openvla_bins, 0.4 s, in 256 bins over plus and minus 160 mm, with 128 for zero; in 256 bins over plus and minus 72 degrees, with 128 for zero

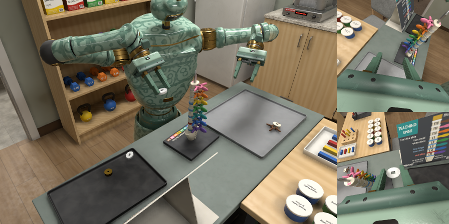R -22 -79 840, 53 85 -7, -73 41 -55, 37. L 306 -142 1012, -38 91 -17, -86 -28 42, 57. Base. Camera 1503, -1 -81 -58

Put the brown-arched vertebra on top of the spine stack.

194 83 139 131 124 130 63 195 166 167 134 144 134 132 128 128 128
